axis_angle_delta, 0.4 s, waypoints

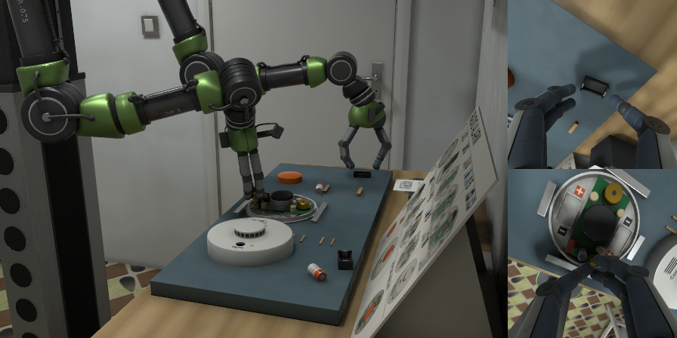R 428 -23 69, 16 -3 -99, 53 -84 11, 0, tips 0 -8 145, 12 10 146, -12 3 145. L 612 271 64, -2 -18 -98, 91 40 -10, 48, tips 0 33 146, 12 -32 147, -12 -32 147. Base. Camera 798 -1022 431, -33 90 -28, 94 33 -3

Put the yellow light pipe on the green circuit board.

right position: 0.0 0.0 0.0; thumb: 0.0 0.3 -0.1; index: 0.0 -0.6 -0.2; middle: 0.0 0.0 0.0
left position: 0.2 0.3 -0.2; rotation: -0.13 -0.23 -0.96 2.3; thumb: 0.0 0.0 0.0; index: 0.0 0.0 0.0; middle: 0.0 -0.1 0.1
base: 0.0 0.0 0.0
